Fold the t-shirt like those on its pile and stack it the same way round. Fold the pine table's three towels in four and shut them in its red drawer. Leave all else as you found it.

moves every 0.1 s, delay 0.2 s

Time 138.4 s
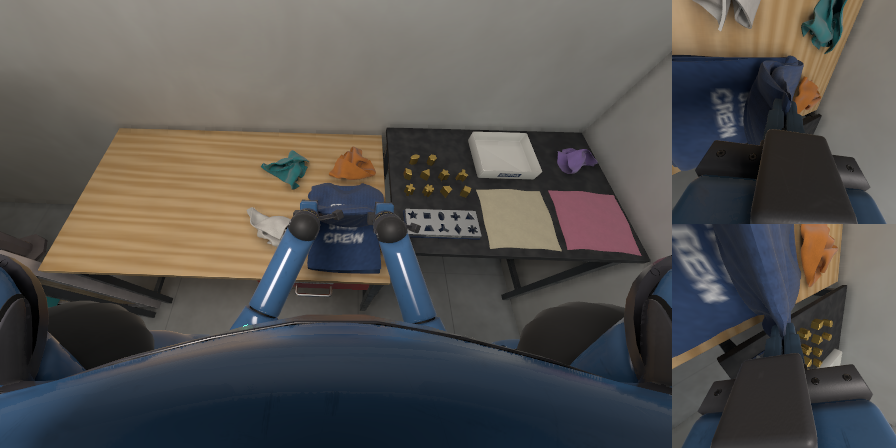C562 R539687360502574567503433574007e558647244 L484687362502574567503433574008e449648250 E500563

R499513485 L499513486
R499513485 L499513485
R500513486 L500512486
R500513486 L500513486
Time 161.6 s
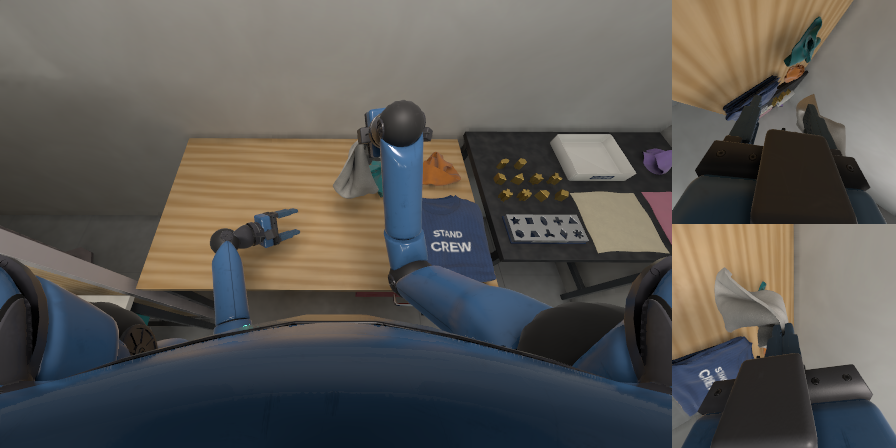C562 R524619377489577563487436576004e545636291 L471684352573545551495429570061e450647245 E500563

hold
hold
hold
hold
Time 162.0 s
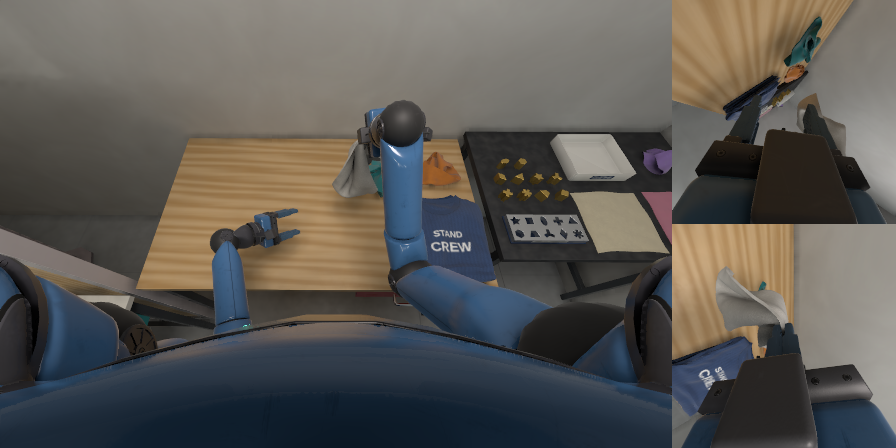C562 R524619377489577563487436576004e545636291 L471684352573545551495429570061e450647245 E500563

hold
hold
hold
hold
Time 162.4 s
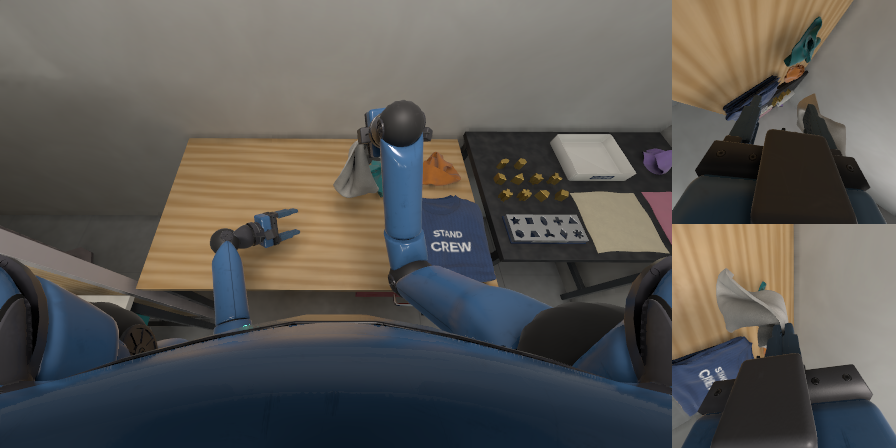C562 R524619377489577563487436576004e545636291 L471684352573545551495429570061e450647245 E500563

hold
hold
hold
hold
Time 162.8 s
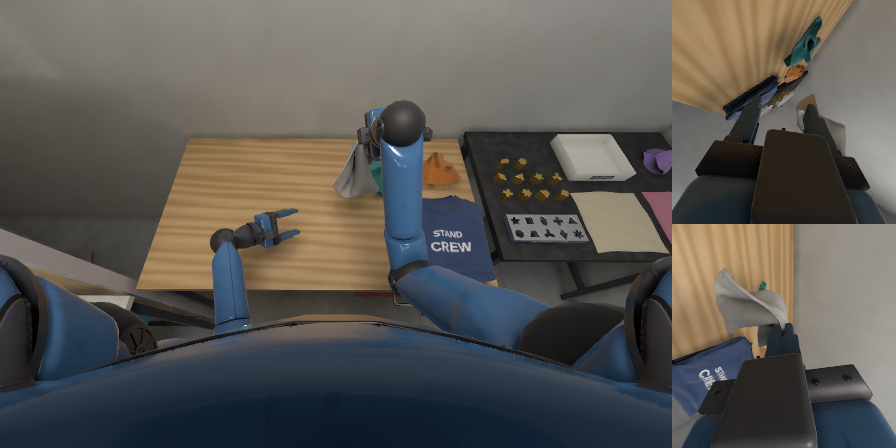C562 R524619377489577563487436576004e545636291 L471684352573545551495429570061e450647245 E500563

hold
hold
hold
hold
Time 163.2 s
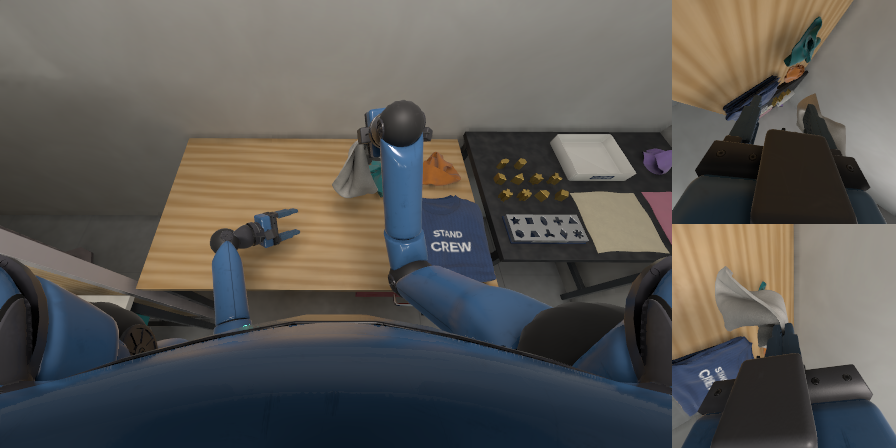C562 R524619377489577563487436576004e545636291 L471684352573545551495429570061e450647245 E500563

hold
hold
hold
hold
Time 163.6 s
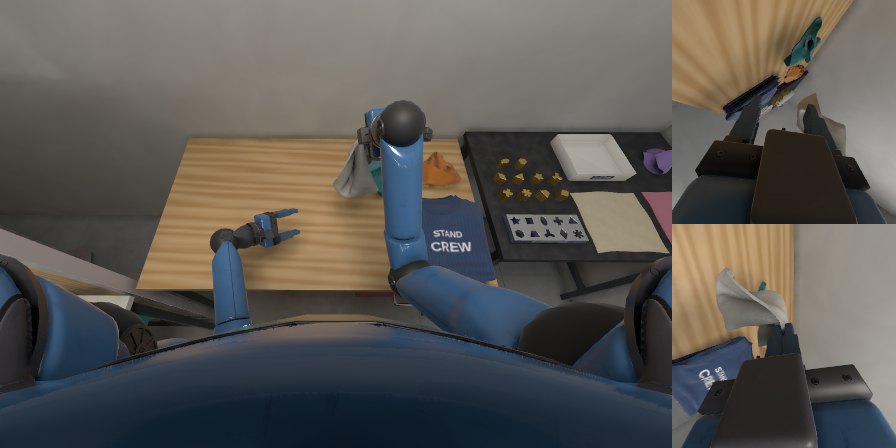C562 R524619377489577563487436576004e545636291 L471684352573545551495429570061e450647245 E500563

hold
hold
hold
hold
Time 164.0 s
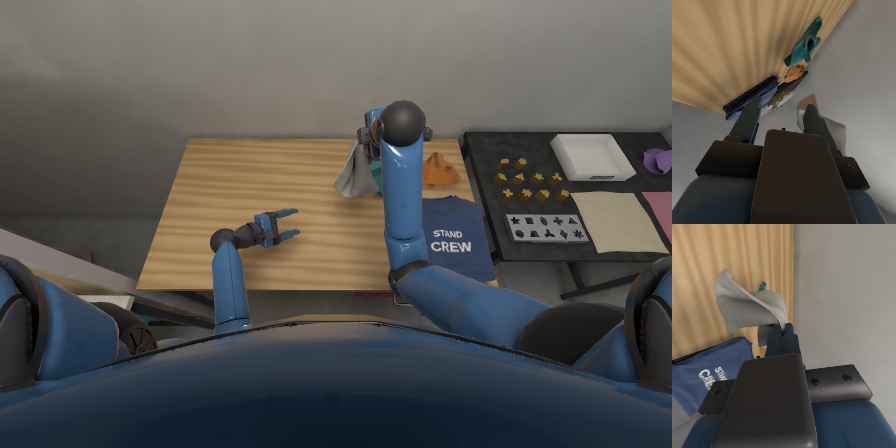C562 R524619377489577563487436576004e545636291 L471684352573545551495429570061e450647245 E500563

hold
R499499501500497500500 L501499501498500498500
R499499502500495500500 L502497502496500496500
R498500503500492500500 L503495503494499494500
R497500505500489500500 L504494505492498492500
R498500506500487500500 L506493506490499491500
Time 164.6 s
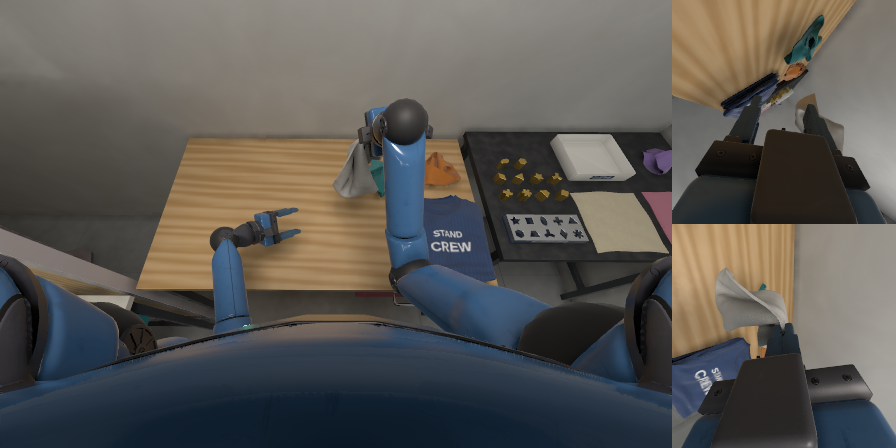C562 R523619378484577562481436574004e546636292 L472683353575544549490433574061e450648247 E500563

R497499506500486500500 L506492506489499490500
R497499506501485500500 L506491507488498489500
R496499506501485500500 L506491506488498488503
R497499506500485500500 L506491507489498489500
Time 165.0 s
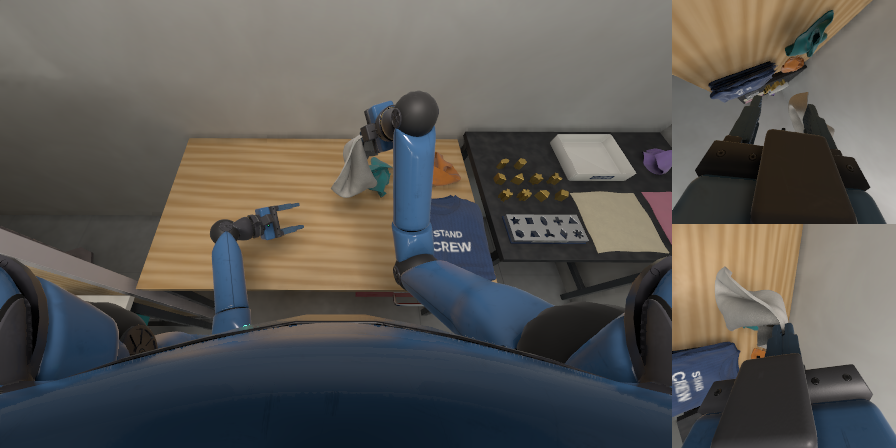C562 R522619380471577558466436568004e548635295 L475680355581539544479449584061e448647253 E500563

R497499506500485500500 L506492507489498489500
R497499506500485500500 L506491507489498489500
R497500505500485500500 L506491506488499489500
R497499505500485500500 L506491507489499489500
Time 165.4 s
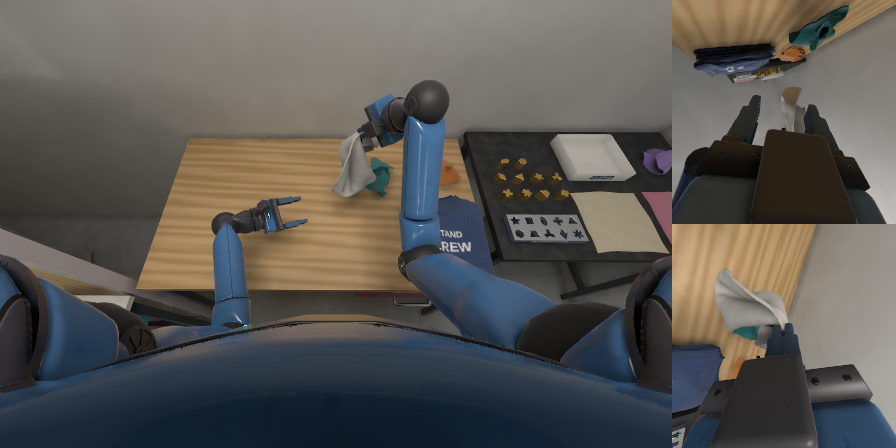C562 R520619383459577549451436559004e551632300 L477676359586532540469469590064e447647258 E500563

R497500505500485500500 L506491507489498489500
R498499505500487500500 L505492506490498490500
R498499504500489500500 L504493505491498491500
R498499502501491500500 L503494504493499494500
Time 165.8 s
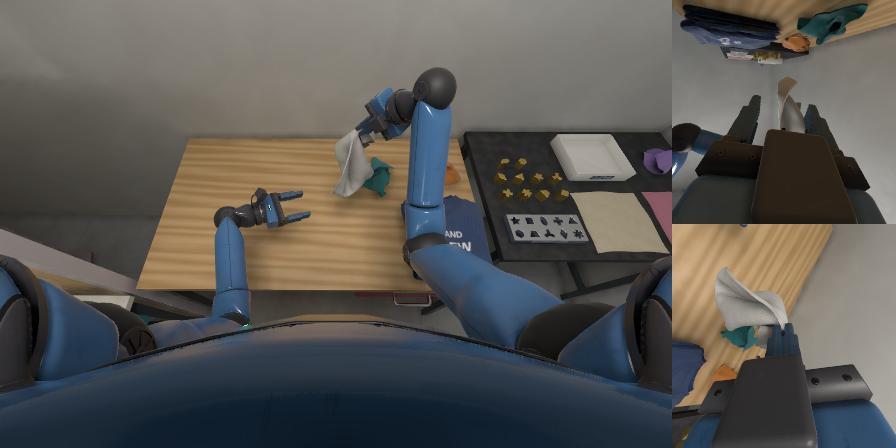C562 R519619386449577539439436547004e553629305 L480672362589525537464491593064e446647263 E500563

R499500501501494500500 L502496502496500496500
R500499501500497500500 L501498501
R500499500
hold
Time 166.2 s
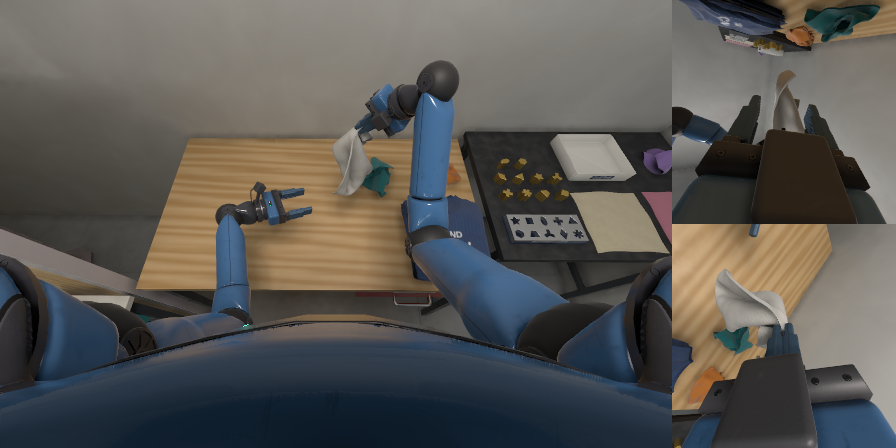C562 R519619387445577534435436540004e554627307 L481670363591521536463500593064e446646265 E500563

hold
hold
hold
hold
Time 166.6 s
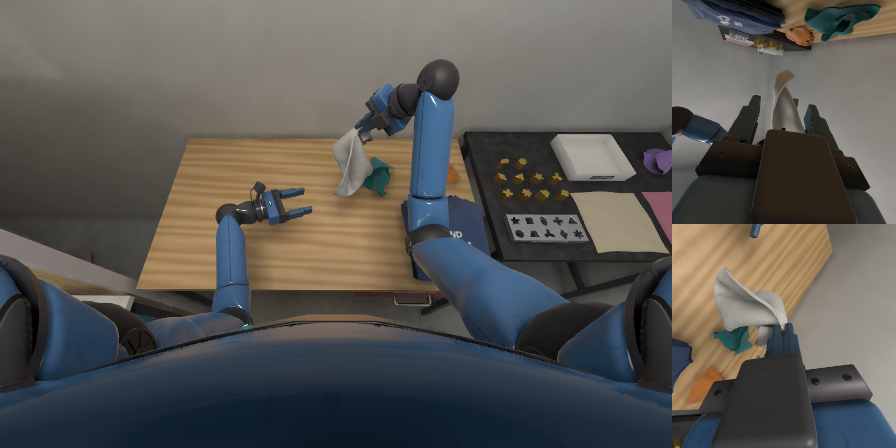C562 R519619387445577534435436540004e554627307 L481671363591521537463500593064e446646265 E500563

hold
hold
hold
hold
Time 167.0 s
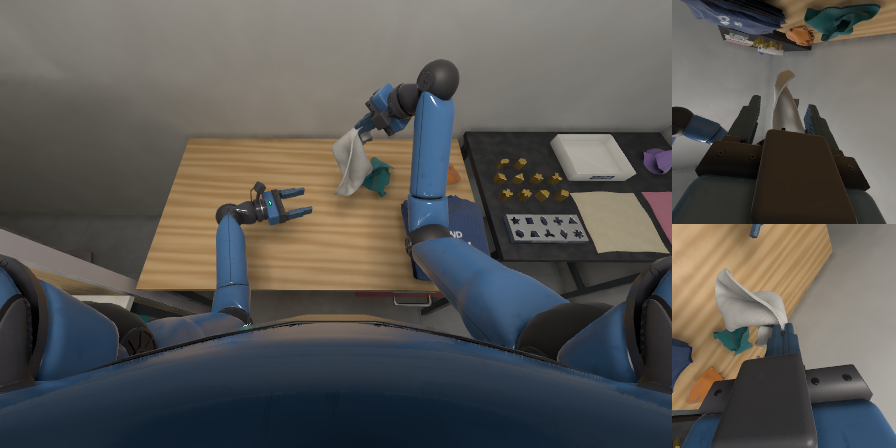C562 R519619387445577534435436540004e554627307 L481671363591521537463500593064e446646265 E500563

L503500501500501499500
L505502503500502498500
L508503506500503498500
L510504509501504498500
L512505510501505497500
L514505509501506497500
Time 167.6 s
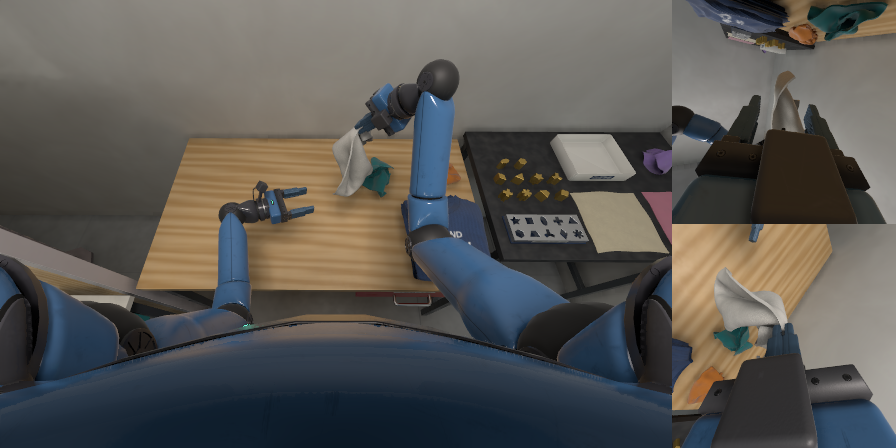C562 R519619387445577534435436540004e554627307 L484672365593518533466501594064e445645270 E500563

L516505508501507497500
L516504507501507497500
L516503506501506497500
L517502505501505498500
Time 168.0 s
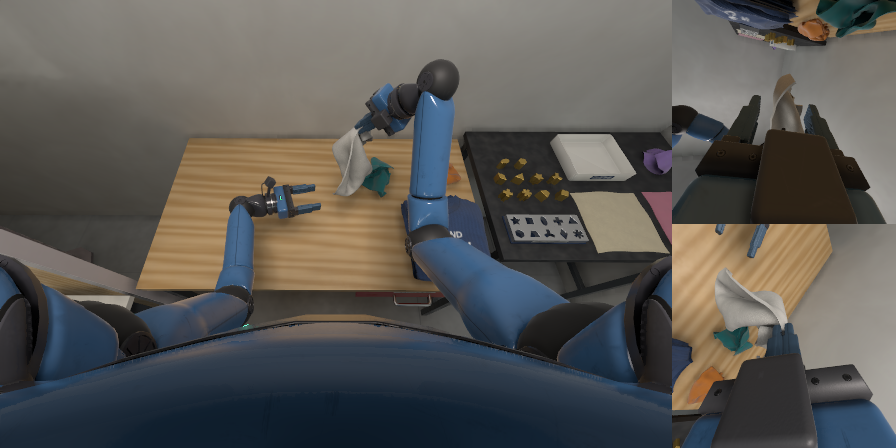C562 R519619387445577534435436540004e554627307 L491674369596513524476501597064e445642281 E500563

L517502504500503499500
L517502504500501500497
L518502504
L518501503
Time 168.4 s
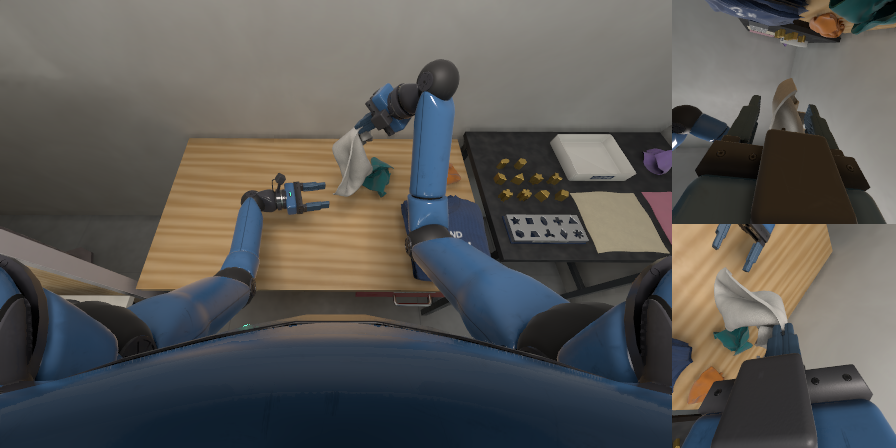C562 R519619387445577534435436540004e554627307 L498675371598510518482501598064e447639287 E500563

L517501502
L515500501
L511500501
L508500500
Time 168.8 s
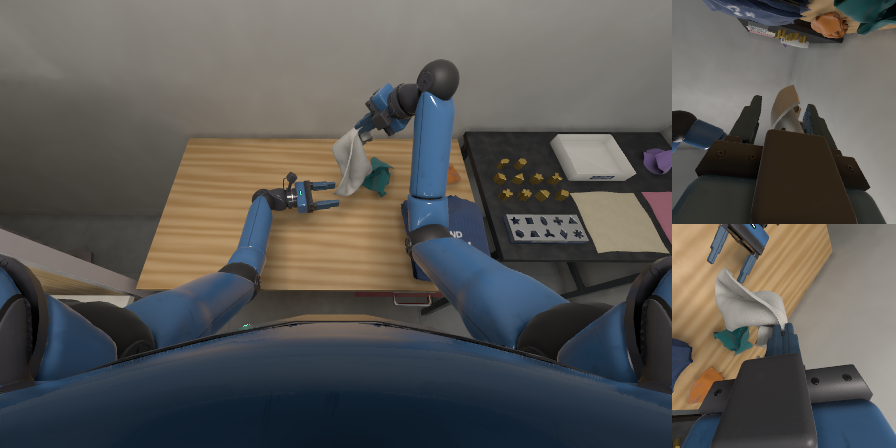C562 R519619387445577534435436540004e554627307 L506676373598510518482500598061e449639289 E500563

hold
hold
hold
hold
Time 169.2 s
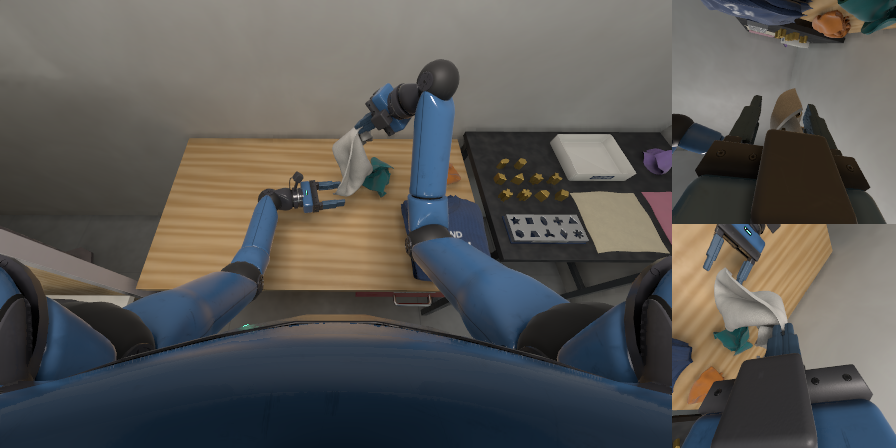C562 R519619387445577534435436540004e554627307 L509676373598510518482500598061e450639289 E500563

L500500500500500500469
hold
hold
hold
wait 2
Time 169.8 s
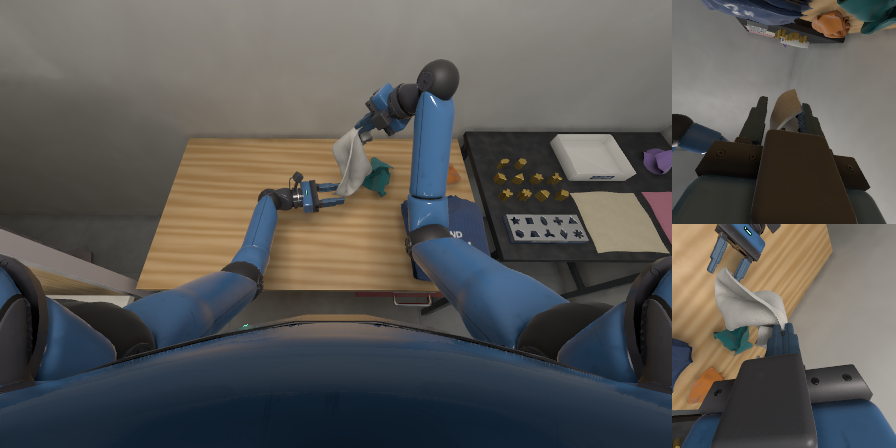C562 R519619387445577534435436540004e554627307 L509676373598510518482500598031e450639289 E500563

L500499500500500500490
L500499500500500500490
L500500499500500500490
L500500499500500500490
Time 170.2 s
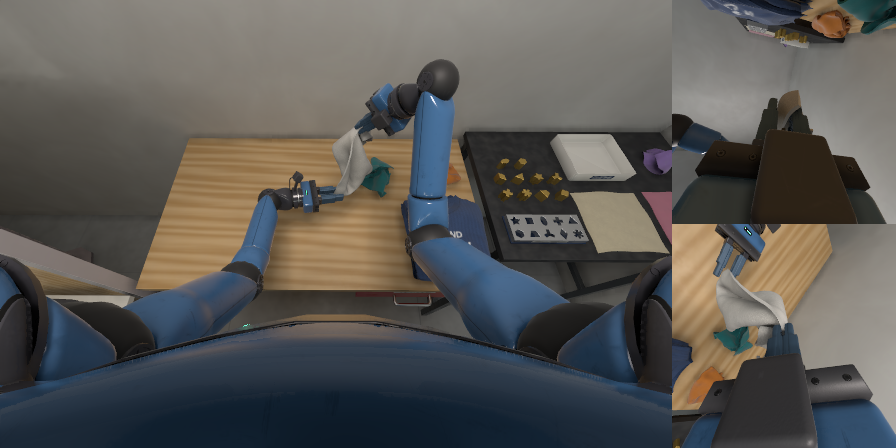C562 R519619387445577534435436540004e554627307 L509676373598510518482500598020e450639289 E500563

L500500500500500500490
L500499500500500500492
L500499500500500500495
L500500499500500500495
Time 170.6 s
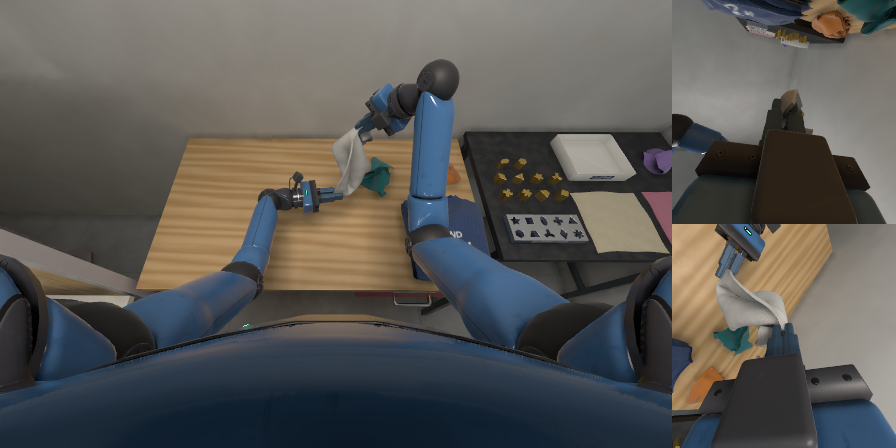C562 R519619387445577534435436540004e554627307 L509676373598510518482500598010e450639289 E500563

L500500500500500500495
hold
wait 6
R502500500500501501500 L497499500501500502500
R503500500499502501500 L492497500502499505500
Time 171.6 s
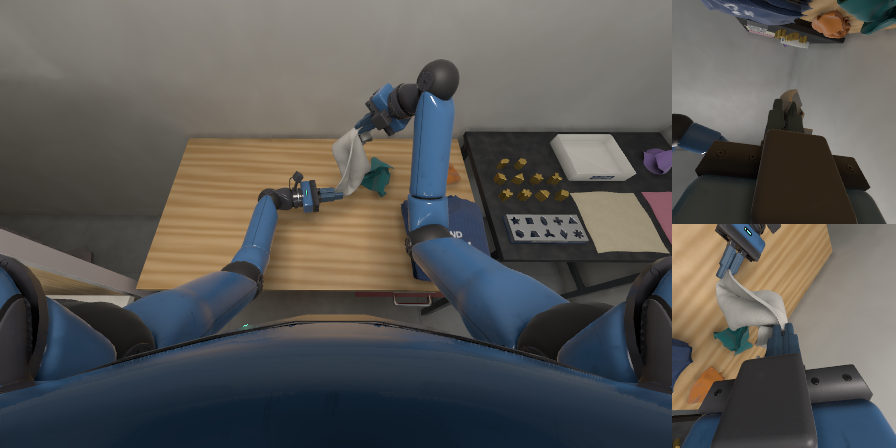C562 R519619387445577534435436540004e554627307 L509676373598510518482501598007e450639289 E500563

R505500500498504501500 L488495501502498508500
R507500501498506502500 L485494502503498510500
R509501501498507503500 L482492503504498513500
R510501501497508503500 L480491504504498515500
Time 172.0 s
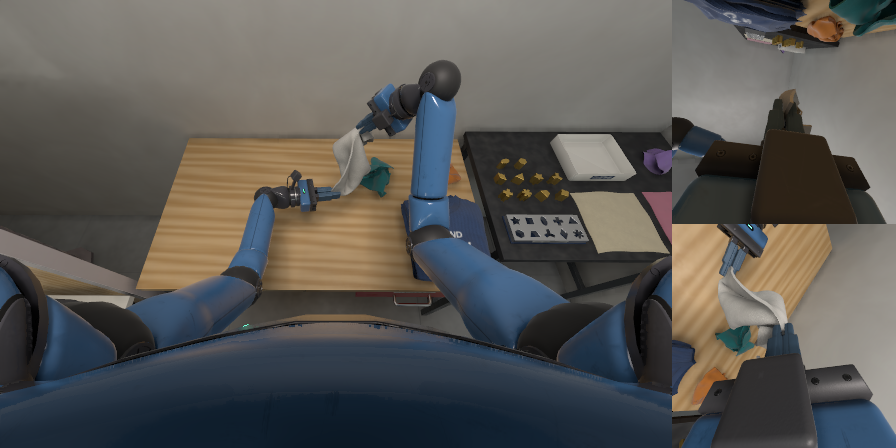C562 R520619387446576535438435545004e555627306 L505675374596519520480496598007e449641284 E500563

R509502501497509503500 L479490504504498515500
R508503501497509503500 L480489504504497515500
R508505500496509503500 L480489504504497515500
R508505500496509503500 L480488505504497515500
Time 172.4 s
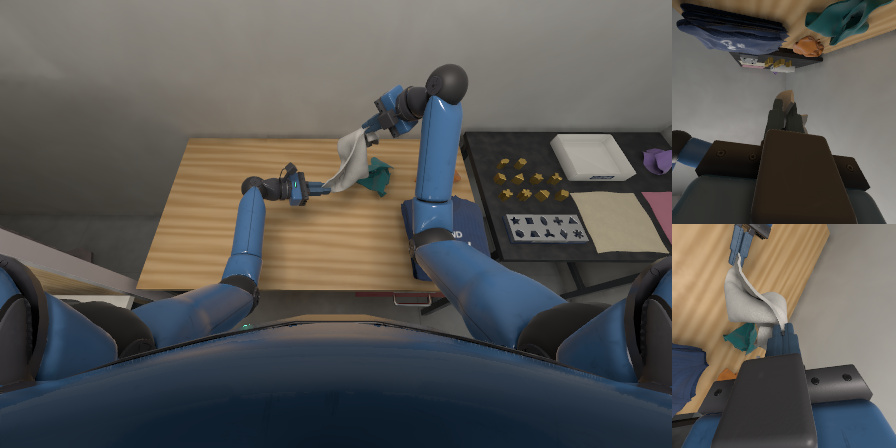C562 R525621388447575539449435556004e556629304 L495670376587541526479484596007e447642280 E500563

R508506500497508503500 L481486505504497515500
R507507500497508503500 L482485505504498515500
R505508500497509503500 L483485505504498515500
R504508500497509503500 L484484506505497515500
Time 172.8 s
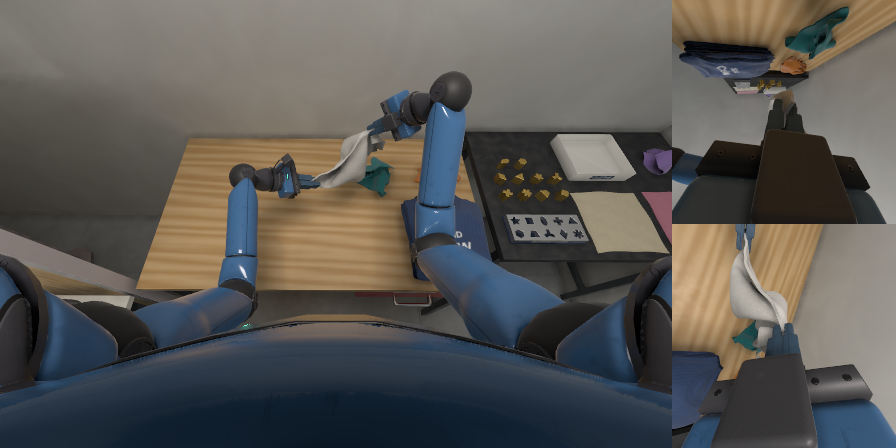C562 R528623388449575541458436564004e558631302 L487665378576556532479474594007e447642280 E500563

R504509499496508503500 L484483505505497515500
R504510499496508503500 L484483505504498515500
R503510499497509503500 L485483506504498515500
R502510499497509502500 L487482506504497515500
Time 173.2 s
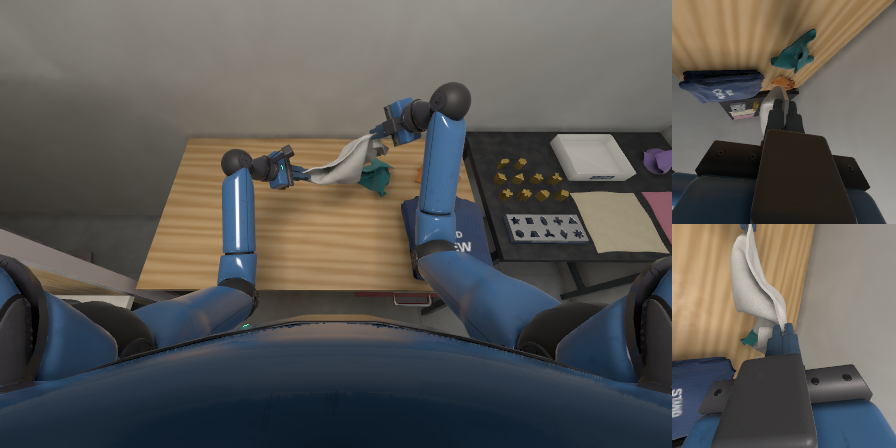C562 R530627388451575544470438573004e558633299 L479658380560569540483463591007e448642281 E500563

R501511499497509502500 L488482506504497515500
R500511499497509503500 L489481506504498516500
R499512498497508503500 L490481506504498516500
R498512498497508503500 L491481506504497515500
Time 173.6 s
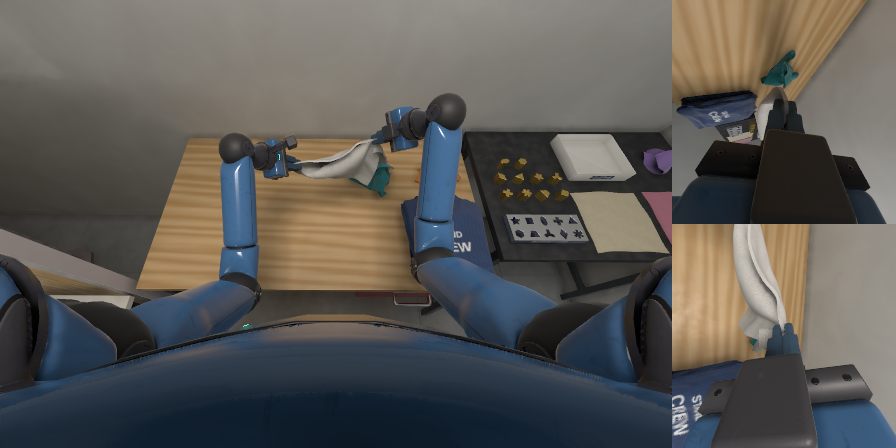C562 R531632388454575547483441579004e557635295 L473650383541579546489454588007e450640285 E500563

R497511499497508503500 L492483505504497513500
R497509499497507502500 L493485505503498512500
R498507499498505502500 L495488504502499509500
R498505499499503501500 L497492502502499506500
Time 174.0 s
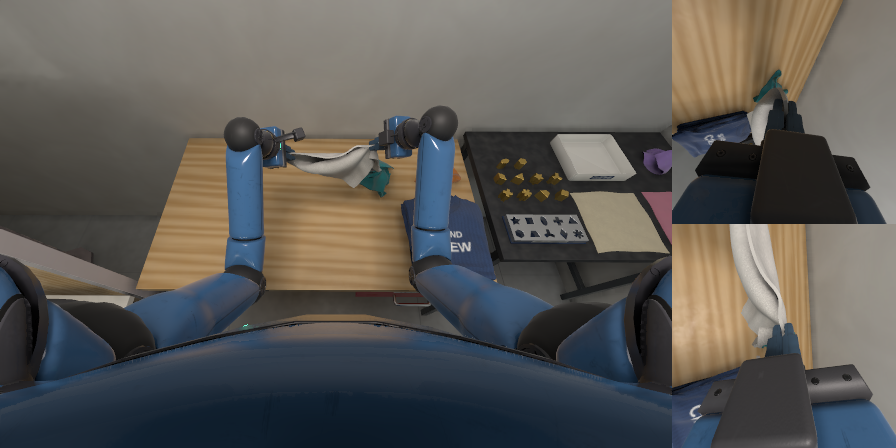C562 R529638387457576549497445583004e556637292 L469641386519583553497447585007e452638289 E500563

L499495501
hold
hold
hold
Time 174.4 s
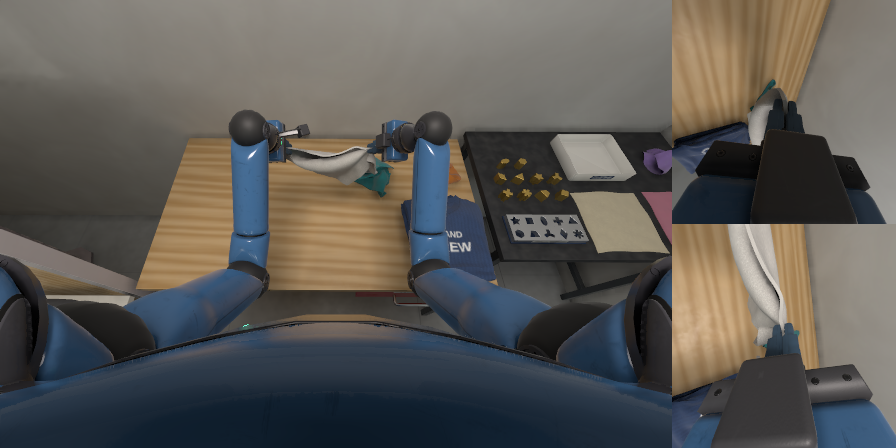C562 R529639387457576549499445584004e556638290 L468639386514583554500445584007e453638290 E500563

hold
R500500500500501501500
hold
hold
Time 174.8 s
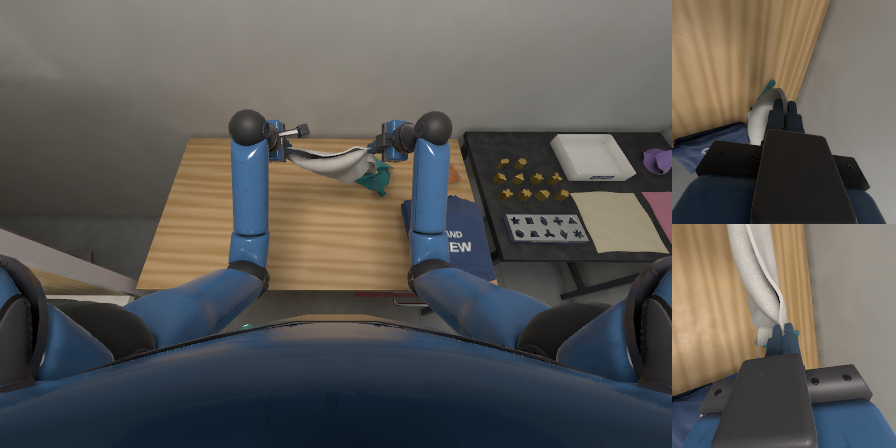C562 R529639387457576549499445584004e556638290 L468639386514583554500445584007e453638290 E500563

hold
hold
hold
hold
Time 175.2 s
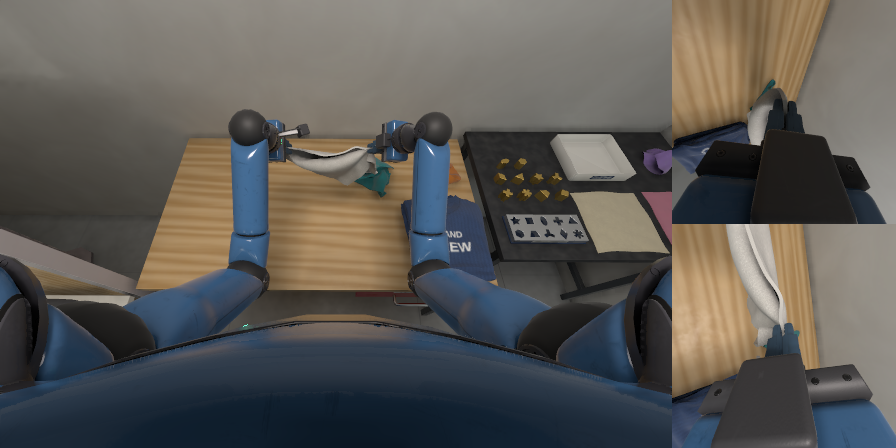C562 R529639387457576550500445584004e556638290 L468639386514583554500445584007e453638290 E500563

hold
hold
hold
R500502499499500502500 L500497500500499501500
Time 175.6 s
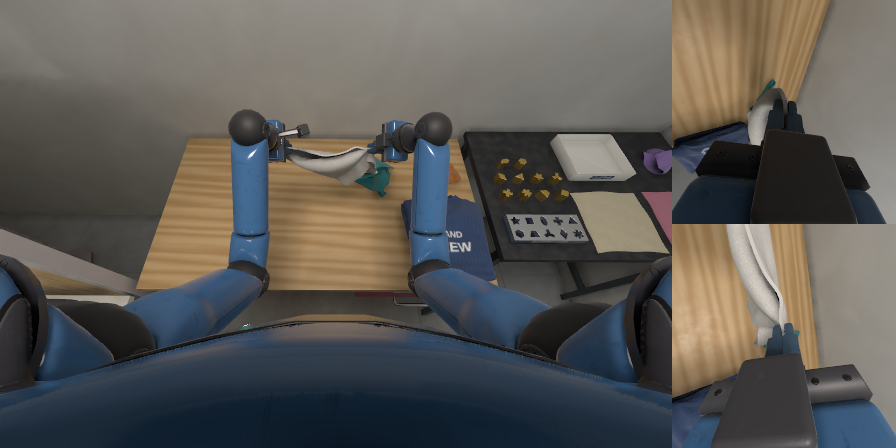C562 R529639387457576550500445584004e556638290 L468639386514583554500445584007e453638290 E500563

R499504499497499505500 L501495500501499502500
R498507500496499508500 L503491500501498503500
R498510500495499511500 L504489500502497504500
R498513500494499514500 L504487500502497505500
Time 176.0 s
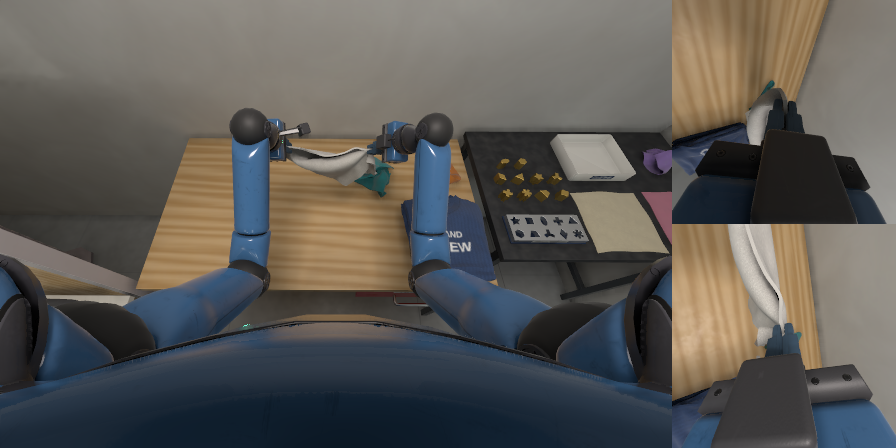C562 R529641387453575547502448585004e557638290 L469638386512583555500445583007e455637291 E500563

R498514500494499515500 L505485500502496505500
R498514499494499515500 L507484500503496506500
R497514499493499515500 L507485500503496506500
R497514500493499515500 L507486500502496505500
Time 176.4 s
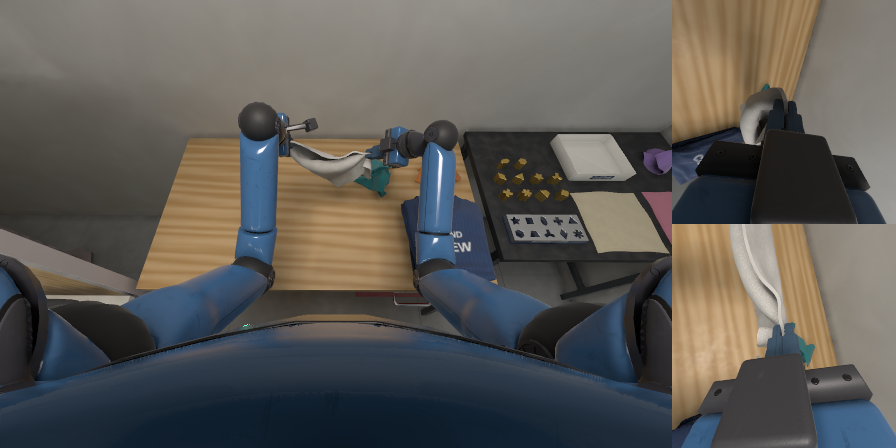C562 R527647387437567540511457590004e560638290 L471631387503581558499442581007e458636293 E500563

R497514500493499515500 L507486500502496505500
R496514499493499516500 L508486500502496505500
R494514500493499516500 L509487500502497505500
R490515500493499515500 L511487500501497505500
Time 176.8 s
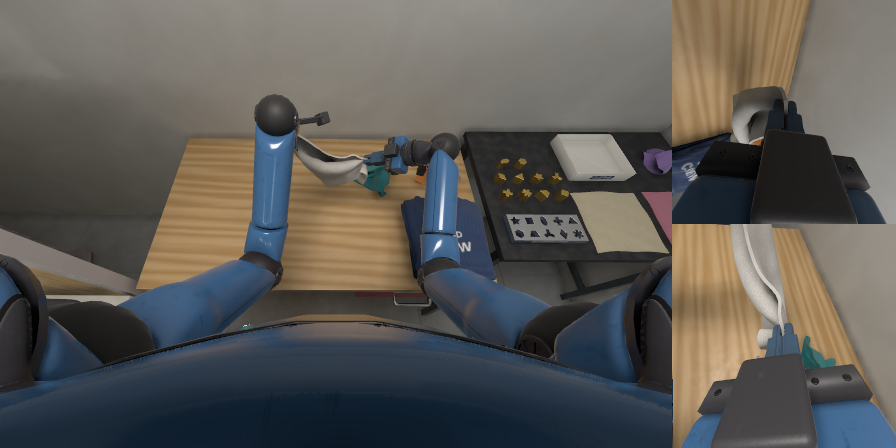C562 R526654387420552531518472594004e562637291 L474624387491579561499438579007e463634296 E500563

R487515499493499515500 L511487500501496505500
R484514499494499515500 L512487499501496505500
R483513500494499515500 L513488499501496505500
R483513499494499513500 L512490500501497504500
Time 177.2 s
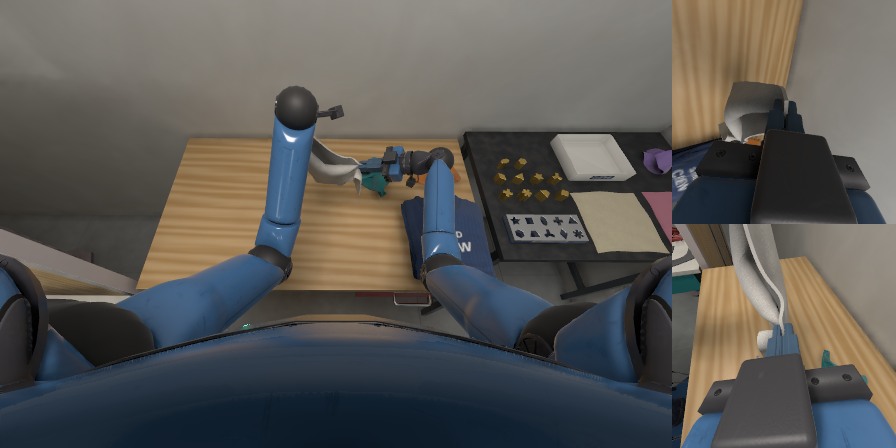C562 R521660387410536525521485597003e563636293 L479620387483577562500437578007e469631298 E500563

R485511500495499511500 L511491500501497503500
R488508500496500509500 L508493500501498503500
R492506499497500506500 L506494500501499502500
R496503499
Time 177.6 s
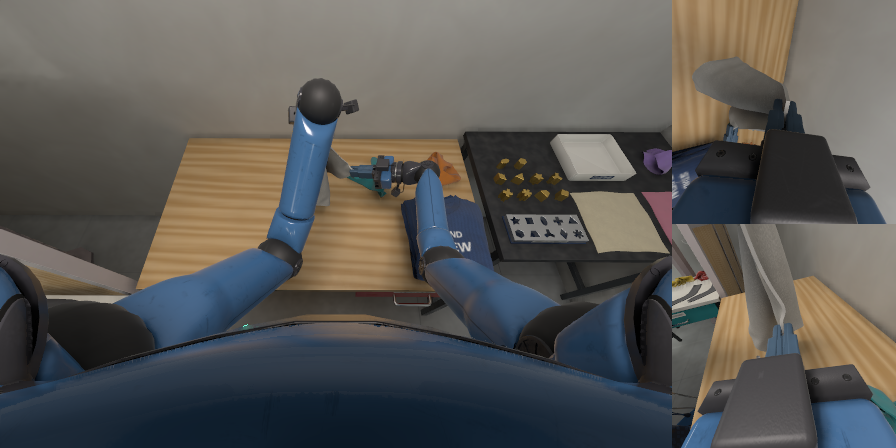C562 R514665387404520521521497598003e562633297 L484615387475575562500436577007e474628300 E500563

hold
hold
R500500499499500500500
hold
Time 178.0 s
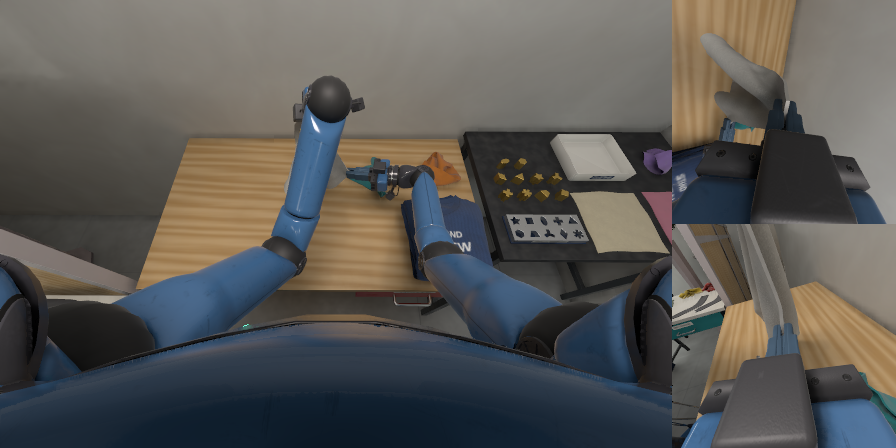C562 R512666387404517521521500598003e562633298 L485614387474574562500436577007e475628300 E500563

hold
R500500500500500500527
hold
hold
